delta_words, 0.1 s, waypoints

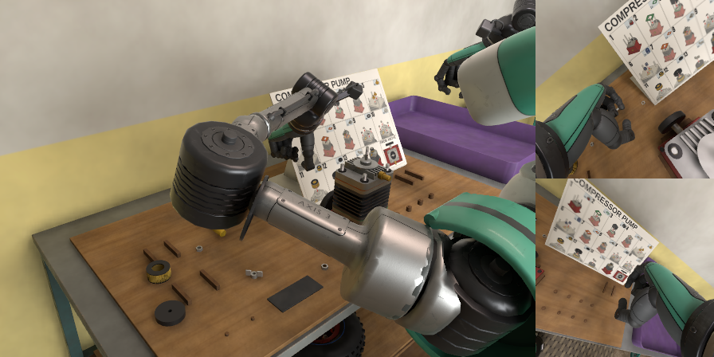R 433 294 985, -1 100 0, -56 0 83, 12, tips 17 28 107, 18 66 108, 6 43 74, -10 41 66, -21 38 59. L 71 407 850, 13 99 7, 49 -1 -87, 11, tips 18 -28 107, 18 -66 108, 7 -44 74, -10 -40 66, -21 -39 60. Base. Camera 578, 0 46 89, 100 -1 0

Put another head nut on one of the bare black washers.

R right 0 open 1t499499500i500500500m500500500r500500499l500500500 L left 10 down 70 away 60 tipaway 2 cw 14 tipright 3t500500500i500500500m500500498l500500499 B500500500
